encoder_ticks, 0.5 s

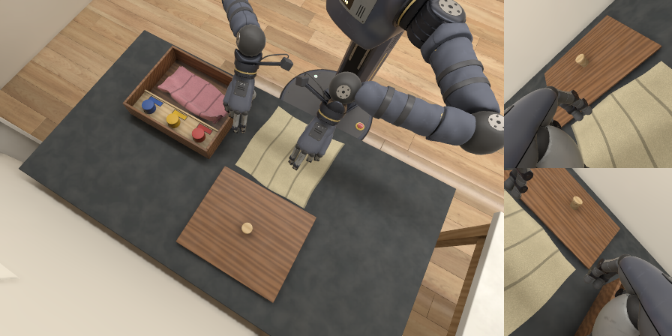R joints 77 9 -69 83 56 -75 30, 590 90 109, 0 0 -100, 78 62 0, 74, tips 15 2 124, 24 91 126, 6 92 125, -10 40 66, -21 39 60. L joints 100 62 -98 123 57 -85 85, 514 277 108, 1 1 -100, -93 -38 -1, 75, tips 15 -2 124, 24 -92 125, 6 -92 125, -10 -40 66, -21 -39 59. Torso joints 562. Base. Camera 813 449 870, -19 -26 -95, -83 56 1
2929,2150,1268,2989,2685,1196,2390,74,15,2,124,24,91,126,6,92,125,-10,40,66,-21,39,60,3185,2757,936,3446,2695,1086,3010,75,15,-2,124,24,-92,125,6,-92,125,-10,-40,66,-21,-39,59,562,0,0,2048

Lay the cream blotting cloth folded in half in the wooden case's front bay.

2872,2077,1194,2969,2593,1247,2467,75,15,2,124,24,91,126,6,92,125,-10,40,66,-21,39,60,3116,2878,867,3479,2582,1185,3007,75,15,-2,125,24,-92,125,6,-92,125,-10,-40,66,-21,-39,59,562,0,0,2048
